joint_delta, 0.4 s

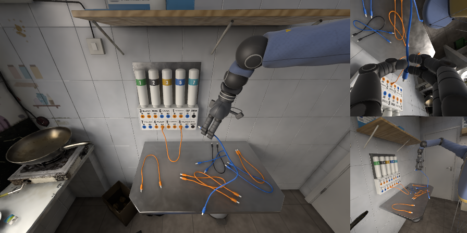R joints 127 38 -111 122 -63 26 27, 635 -87 402, 2 22 -98, -87 48 10, 0, tips 0 -14 160, 15 9 161, -15 9 160. Torso joints 719. Base. Head 7 31. Camera 146 7 778, 85 11 -51, 13 -99 0

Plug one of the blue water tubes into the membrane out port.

R398454494379534463705500t500504498i500496498m500498499 B500500500 E500500
